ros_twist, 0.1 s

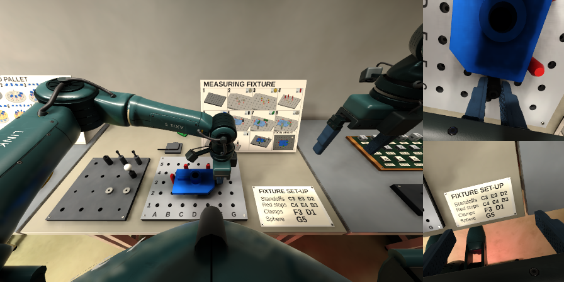R 332 -306 242, 0 0 -100, 0 -100 0, 110. L 373 -28 56, 0 0 -100, 100 0 0, 18. Base. Head 0 44. Camera 111 0 478, 72 0 -69, 0 -100 0

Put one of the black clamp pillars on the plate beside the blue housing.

right_twist: {linear: {x: 0.000, y: 0.000, z: 0.000}, angular: {x: 0.00, y: 0.00, z: 0.00}}
right_gripper: {position: 0.110}
left_twist: {linear: {x: 0.000, y: 0.000, z: 0.000}, angular: {x: 0.00, y: 0.00, z: 0.00}}
left_gripper: {position: 0.000}
cmd_vel: {linear: {x: 0.000, y: 0.000}, angular: {z: 0.00}}
head: {pan: 0.00, tilt: 0.00}
